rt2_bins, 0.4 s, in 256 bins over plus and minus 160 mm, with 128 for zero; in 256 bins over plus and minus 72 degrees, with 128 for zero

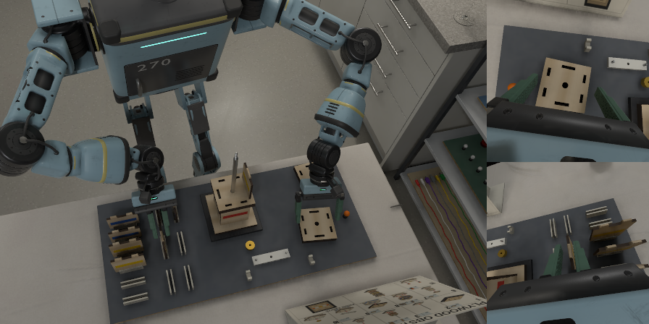R 489 -165 129, 68 -8 -73, -12 -99 0, 22. L 576 283 66, 52 -16 -84, -28 -96 1, 110. Base. Camera 984 -207 1250, -47 25 -84, 38 92 7

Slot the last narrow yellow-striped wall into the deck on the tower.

0 131 128 104 128 128 128 205 128 128 128 128 128 128 0 128 128 128
